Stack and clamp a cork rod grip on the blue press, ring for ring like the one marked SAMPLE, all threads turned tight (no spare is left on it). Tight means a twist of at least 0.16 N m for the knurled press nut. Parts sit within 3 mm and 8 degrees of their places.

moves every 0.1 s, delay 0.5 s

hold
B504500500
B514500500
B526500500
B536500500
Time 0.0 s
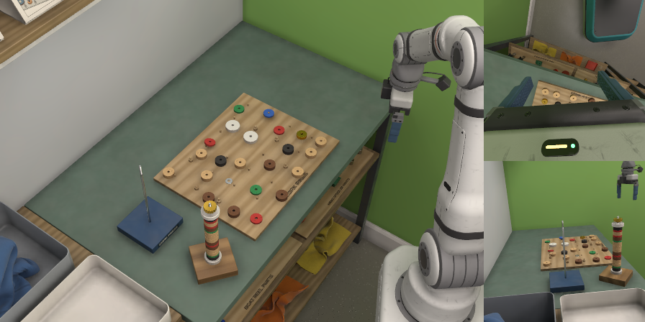C549 R589780527500600499480499402110e594665454

B540500500
B538500500
B530500500
B518500500
hold
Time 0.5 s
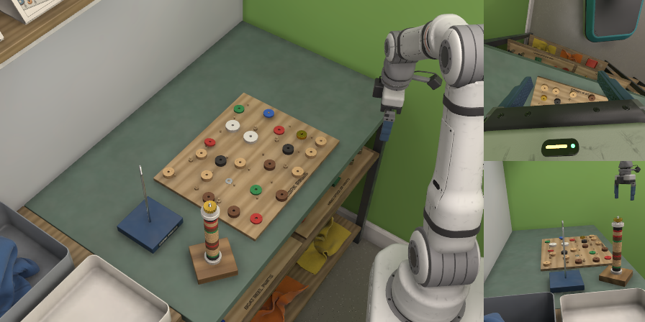C549 R582780529500600499480499402110e589665455

hold
hold
hold
hold
hold
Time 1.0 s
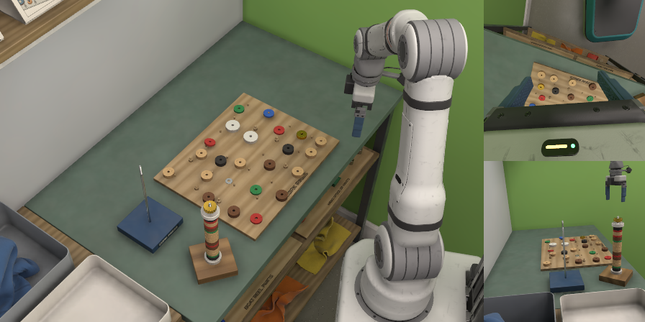C549 R568780532501600499480499402110e573665458

R499501500499501500460
R497502501499503500460
R495503503497506500460
R492504504496509499460
R489507505494512499460
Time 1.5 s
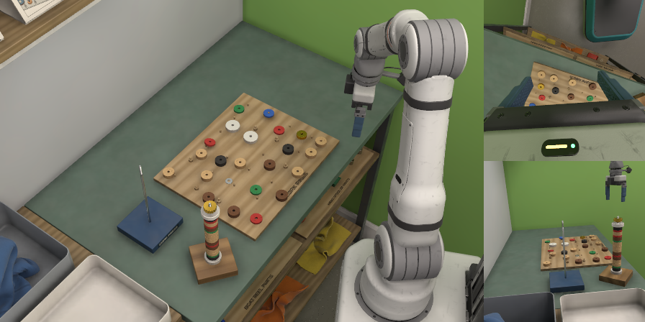C549 R568780532500600499480499402110e573665458

R487509506493514499464
R485510507492516500500
R484510507491518500500
R483510507491519499500
R483510508491518499500
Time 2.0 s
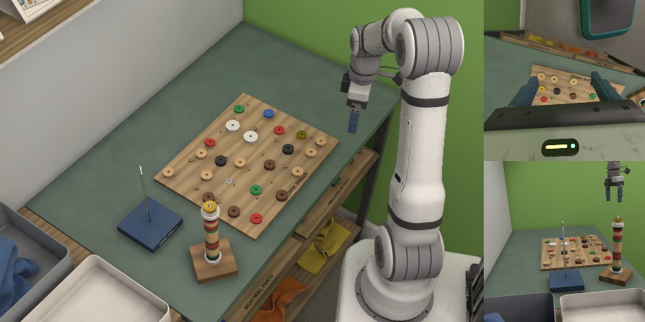C549 R566781533501600495470495405084e572666461

R483510508491518499500
R483510508491518499500
R483510507491518499500
R483510507491518500500
R483510508492518500500
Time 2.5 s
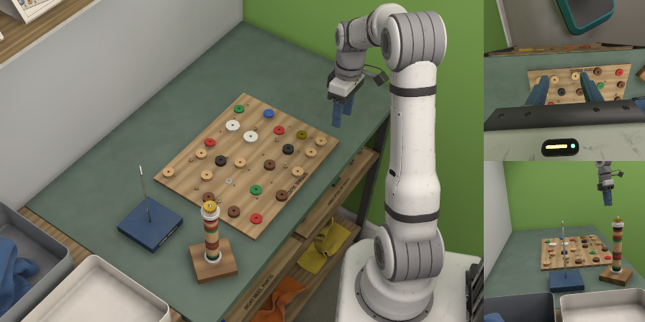C549 R558786536499598480443483419053e569672473

R482510509492519499500
R482510508491519499500
R482510508491518500500
R483510508491518500500
R482510508491518499500
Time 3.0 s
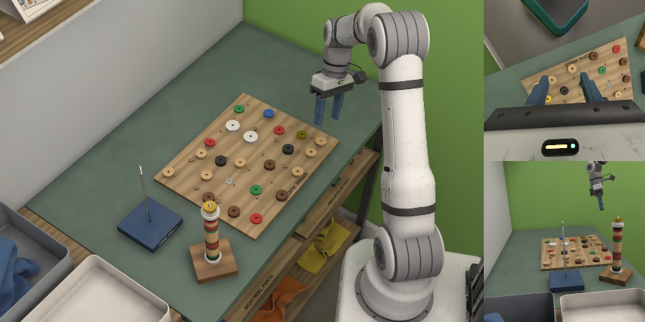C549 R549791540492594467422473444053e566680484

R482510509491518499500
R481509509492518499500
R482509509492519500500
R482509509491519500500
R482510510491518500500
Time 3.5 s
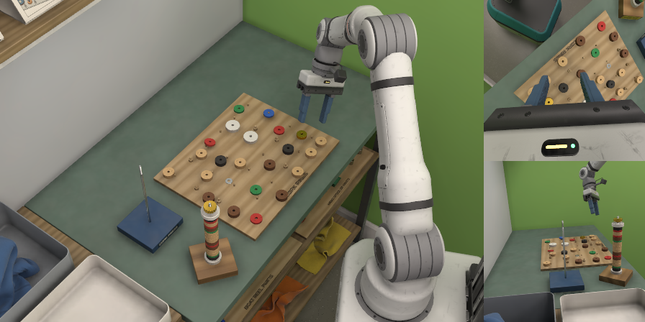C549 R541796544481588457408469476053e564689494

R482510510491518499500
R482509509491518499500
R482509509491518499500
R482509510492518500500
R481510510492519499500
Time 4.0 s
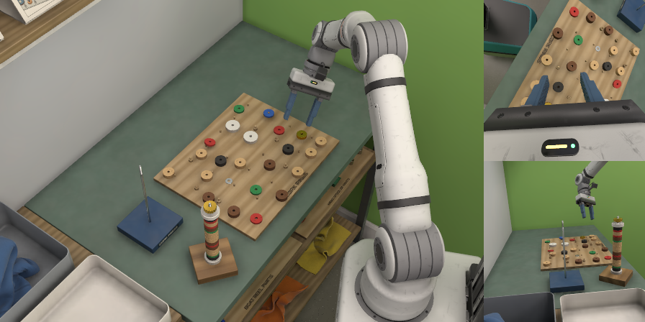C549 R532801549468582452406469511053e562698502

R482510511492519499500
R482510511491518499500
R482510511491518500500
R482509510491519500500
R482509510492519499500
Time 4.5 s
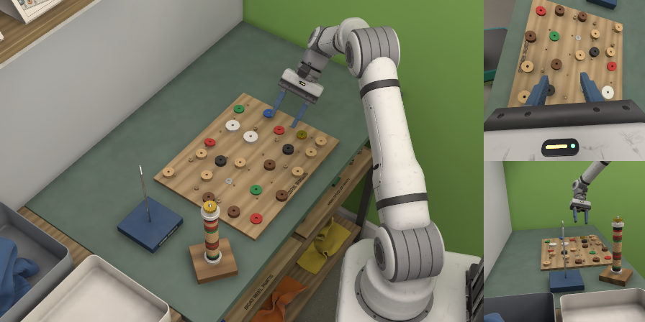C549 R522806554454575452414475544053e561706507

R482509511492518499500
R483509511492517499500
R485509511492517500500
R487507509494514500500
R490506506495511500500
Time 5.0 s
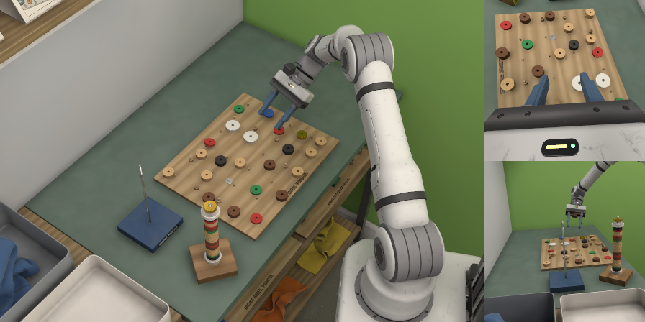C549 R513811559441569458433486572053e560713511

R493504504497508500500
R496502503498505500500
hold
hold
hold
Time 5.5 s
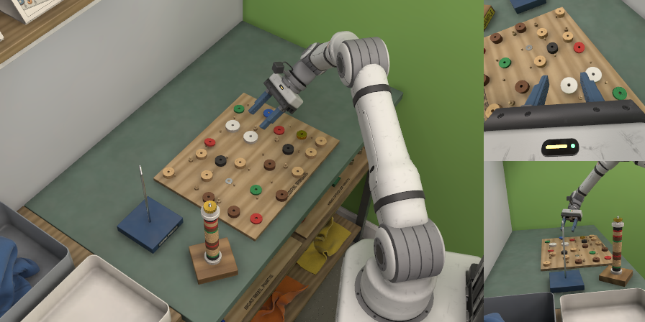C549 R506815565432565467454497589053e559718513

R500503500
R499508499
R497517498
R495523498
R494526498500501499500
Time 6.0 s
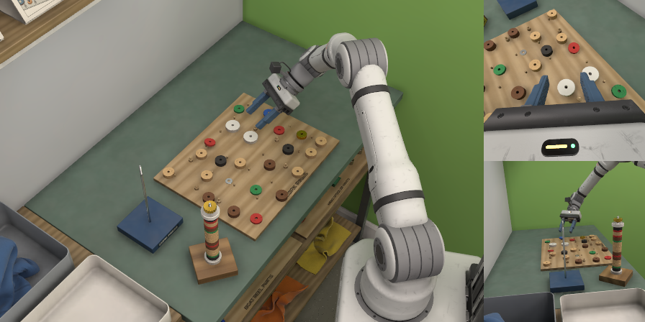C549 R504816566430564469460500592053e558719513

R495524499
R496520498
R498516499500500500500
R499512500
R500509500
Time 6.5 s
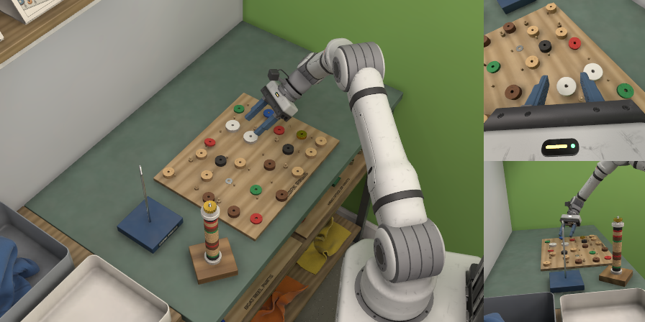C549 R503823565430564469460500592053e557722514

hold
hold
hold
R501500500500500500460
R501500500500500500460
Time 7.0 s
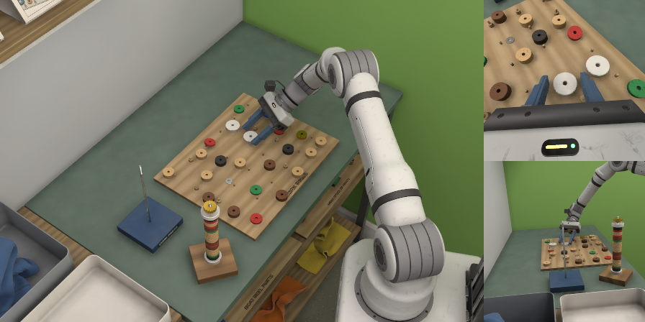C549 R501832565430565470460500592053e556729516

R500500500500500500460
hold
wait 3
R500500500500500500460
R500500500500500500490
R500500500500500500490
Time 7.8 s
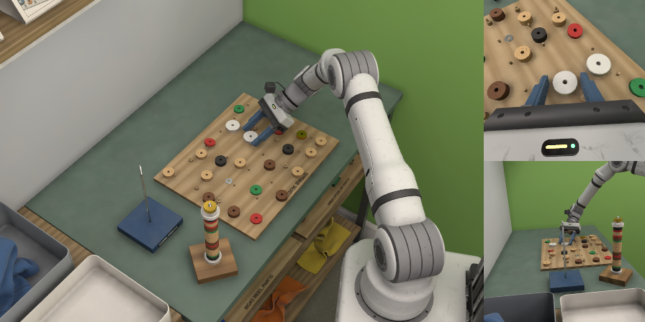C549 R501833565430565470460500592053e556730517

R500498500500500500490
R500494500
R500485499
R498476496
R493470489
R484467478
R477467468
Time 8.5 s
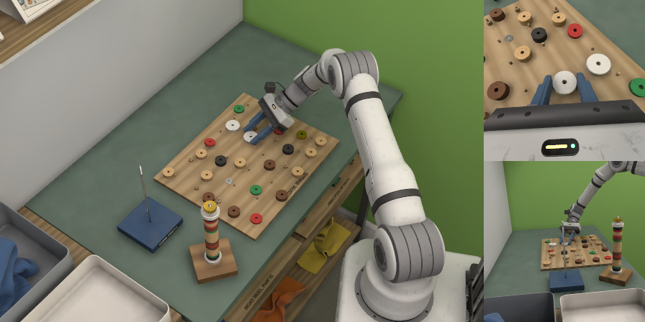C549 R501833565430565470460500592041e556730517

R473467462
R472467460
R471466459
R471466458
R471467458
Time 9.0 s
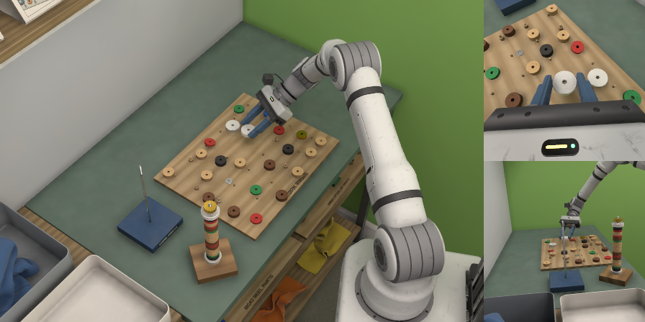C549 R498821560430565470461500592041e554719512

R472467459
R472466459
R472466460
R471467459
R471467459
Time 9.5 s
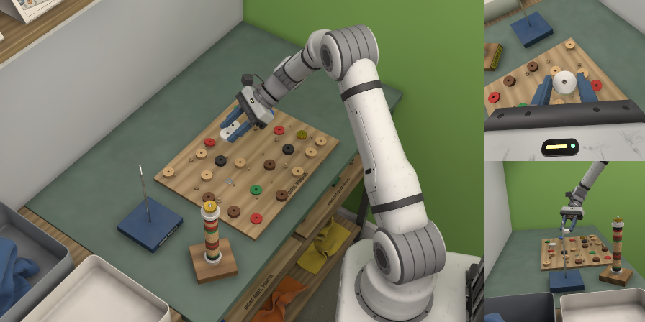C549 R484805541430565470461500592041e547699498

R471466459
R472467460499500501500
R473469462
R475476466
R476484472
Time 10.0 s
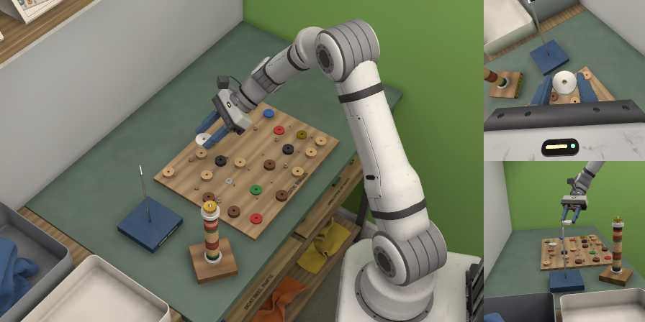C549 R470788521430565470461500592041e542684481

R480493480
R486499489
R492502494
hold
hold
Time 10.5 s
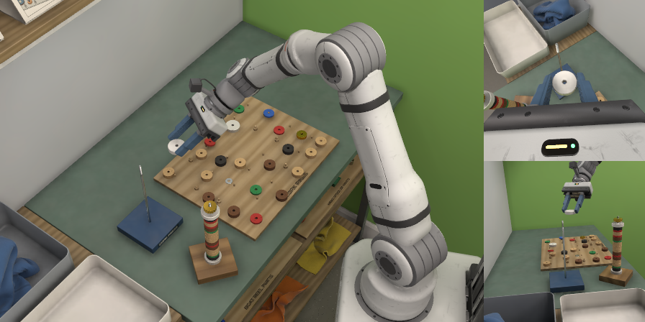C549 R455773501430565470461500592041e541674464

hold
R498500499
R493500498
R485501495
R479501492
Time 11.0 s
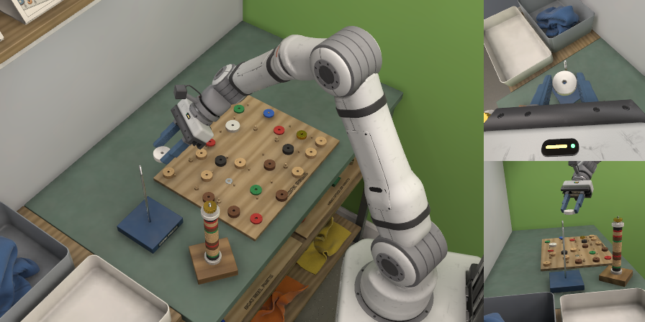C549 R449772495430564470461500592041e539674461

R477501490
R477500491
R483500493
R489500496
R495500498
hold
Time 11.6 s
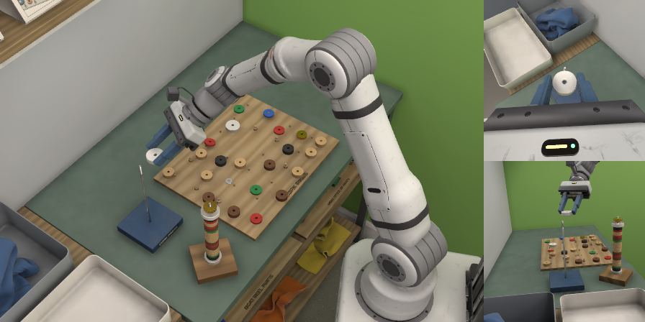C549 R444772494430564470461500592041e536675461

hold
hold
hold
R500502500
R500503500
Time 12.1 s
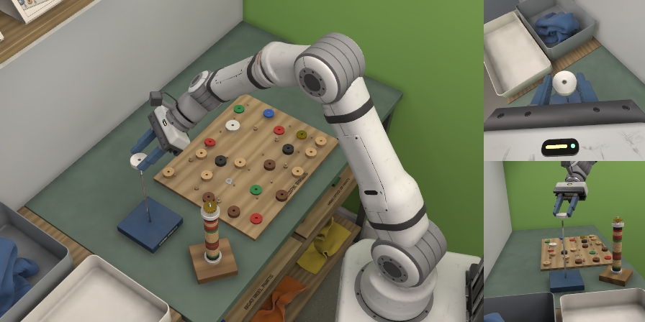C549 R436772491430564470461500592041e532676460

R500505500
R501505500
R501505500
R500504500
R500504500
R500504500
R500505500
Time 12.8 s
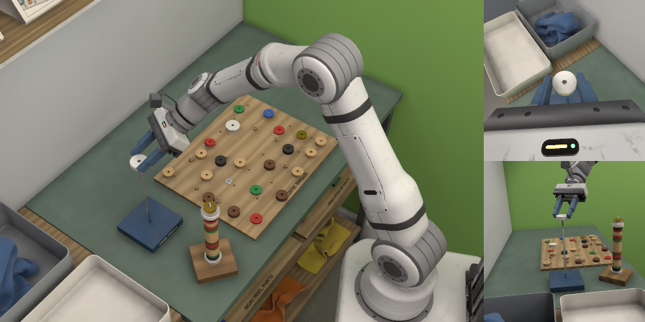C549 R436774491430564470461500592041e531677461

R500504500
R500503500
hold
hold
hold
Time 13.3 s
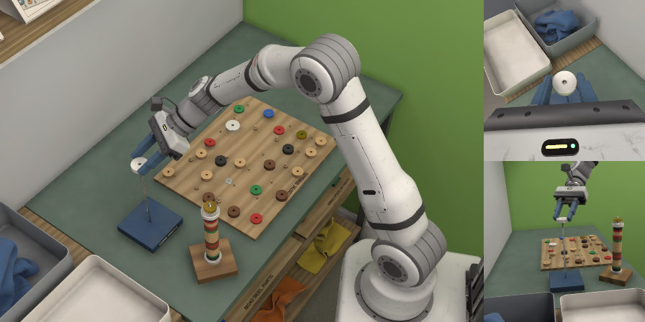C549 R436776491430564470460500592041e531678462

R500505500
R501512500
R501524500
R500533500
R500543500
R500548500
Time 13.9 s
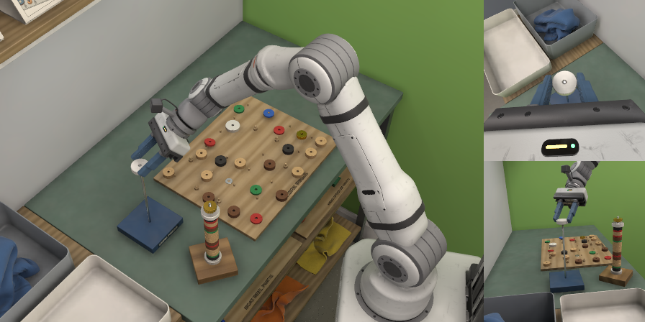C549 R436777491430564470461500592041e530678462

R500551500
R501552500
R501552500
R501551501
R500546501
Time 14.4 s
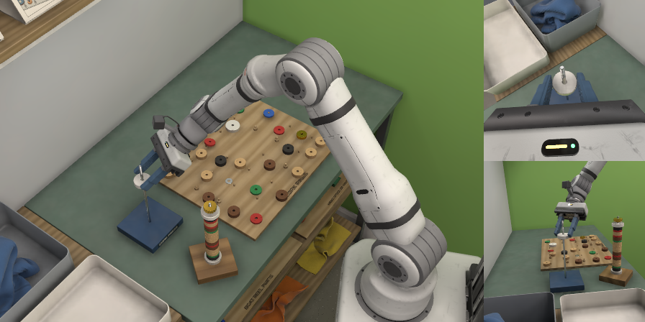C549 R436793491430564469460500592041e525684467

R500540500
R501529500
R501518500500500500512
R500508500
R500504500
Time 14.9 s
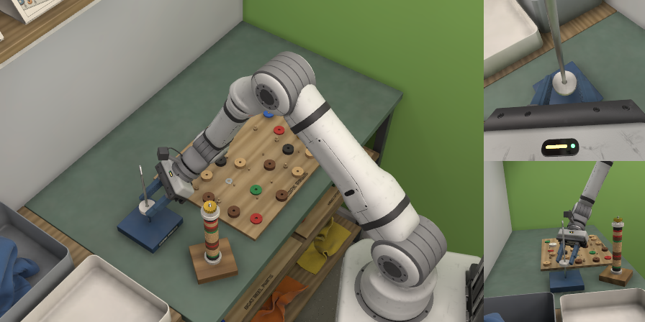C549 R436818491429564469460500592041e514699476

hold
hold
R501499500
hold
hold
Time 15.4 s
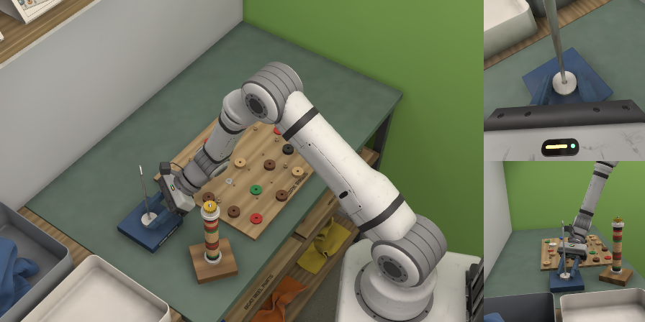C549 R436829491429564469460500592047e510709480

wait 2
R503498501
R507495503
R514491507
R521488511500500500490
R528487519
R533489527
R535494537
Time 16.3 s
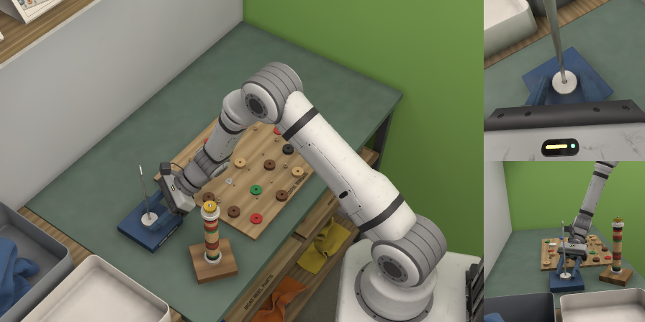C549 R436830491430564469460500592053e510709480

R534499544
R533502547
R533502548
R533502547
R533502546
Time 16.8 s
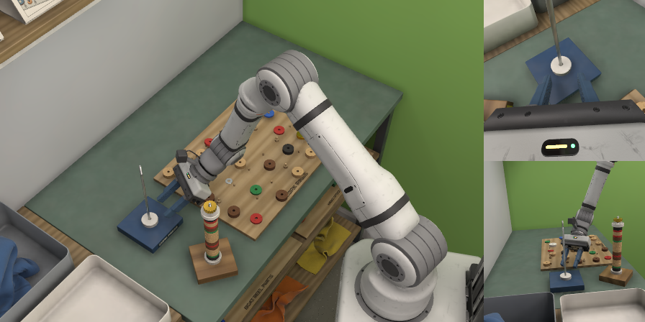C549 R448824498429564470461500592043e518704484

R531502544501500500500
R529502541
R524501535
R519501528
R512501518
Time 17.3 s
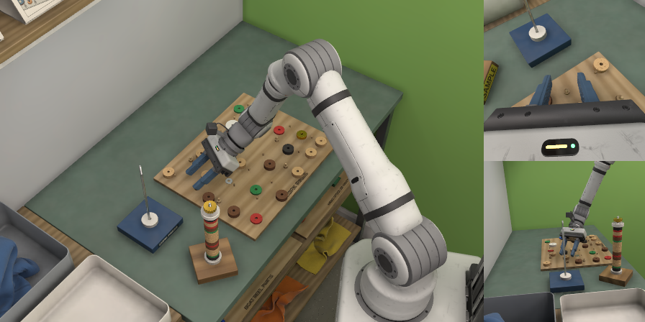C549 R465825521429564469460500592043e531707497

R508500511
hold
R501500502
hold
hold
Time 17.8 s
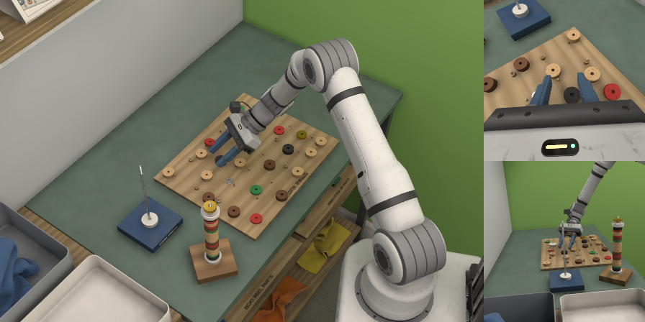C549 R478825539430564469460500592043e541713505

hold
R500503500
R500507500
R500512500
R500514501
R500513500
R500511500
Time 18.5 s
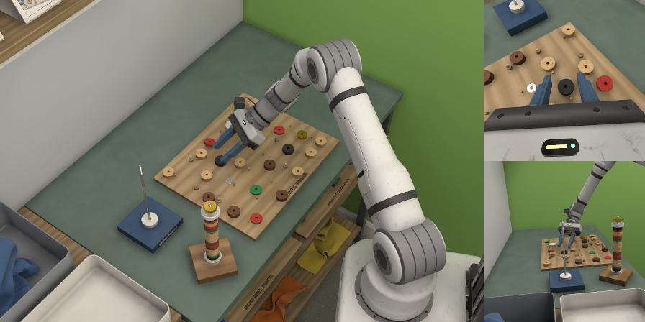C549 R480826542430564470460500592043e542714506

hold
hold
hold
R500500500500500499460
R500500500500500499460
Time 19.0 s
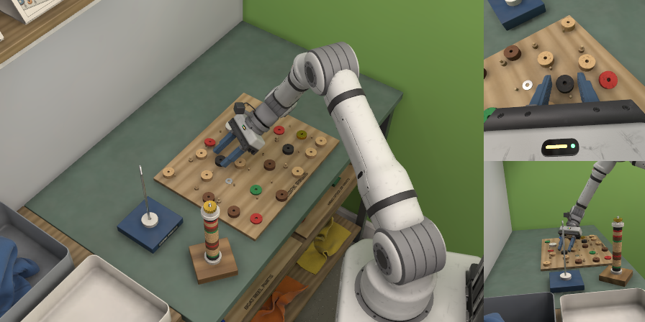C549 R480831542430564470460500592043e542719508

R500500500500500500460
hold
R500500500500500500467
hold
R500498500
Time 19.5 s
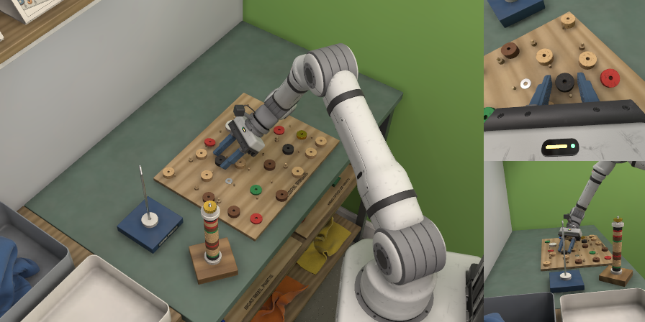C549 R480833543430565470460500592043e541720509

R500494500
R500486499
R499476497
R494468491
R487464481
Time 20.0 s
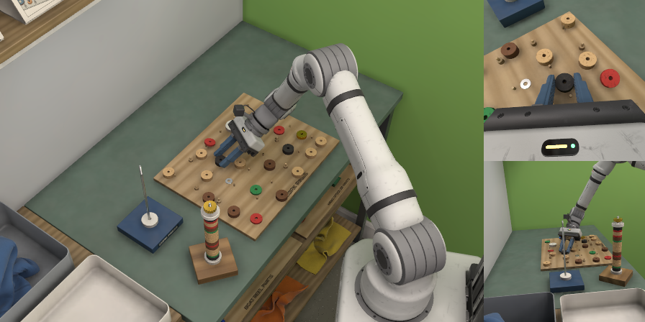C549 R480833543430565470460500592031e541720509

R480461473
R477460467
R476459465
R475459464
R475459464
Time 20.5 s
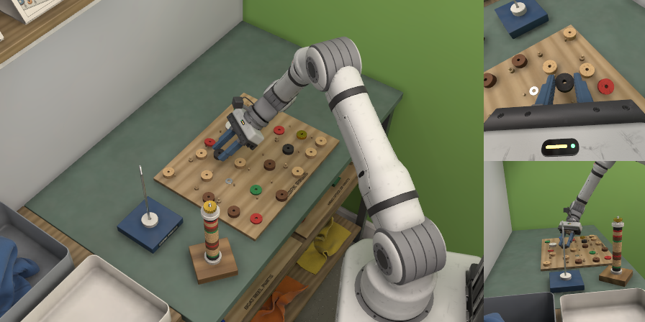C549 R479822540430565470461500592031e542713505

R475459464
R476459464
R475459464
R475459464
R475459464
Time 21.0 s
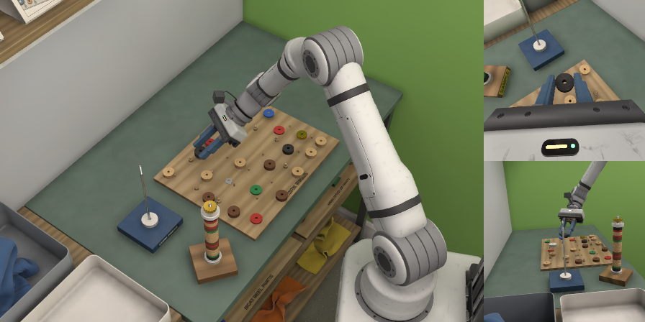C549 R467802524430565470461500592031e538695490

R474463465499500501500
R470470467
R468481472
R469492478
R476500485
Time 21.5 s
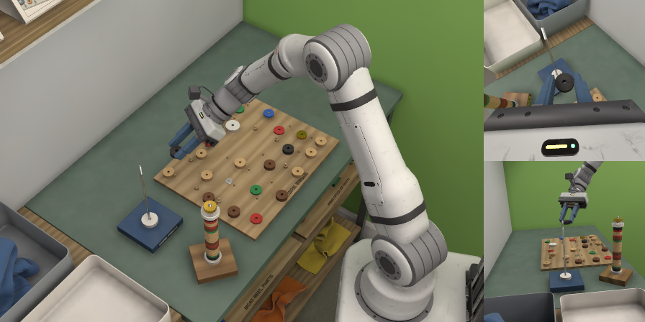C549 R454782506430565470460500592031e537681473

R484502492
R491501496
hold
hold
hold
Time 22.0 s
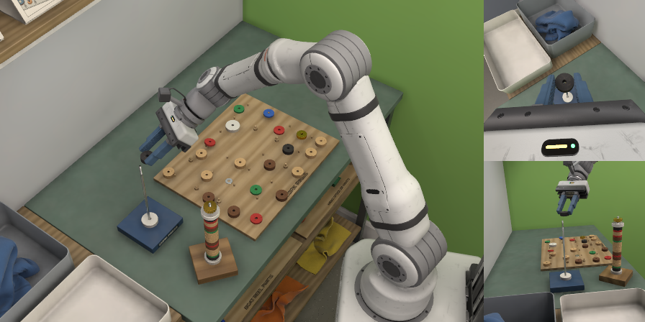C549 R439772492430565470460500592031e535675461

R500501500
R500502500
R500504501
R500505501
R500505500
R501504500
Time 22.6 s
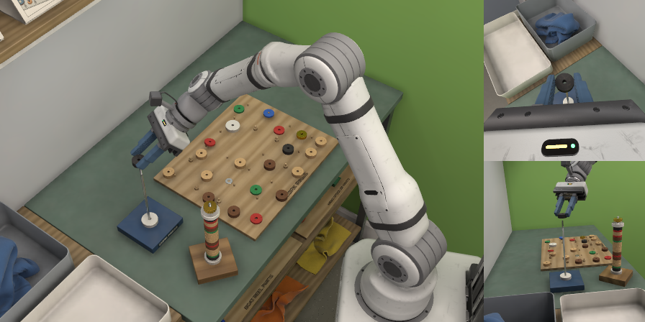C549 R436772491430564470460500592031e532676460

R501504500
R501505500
R500505500
R500505500
R500504500
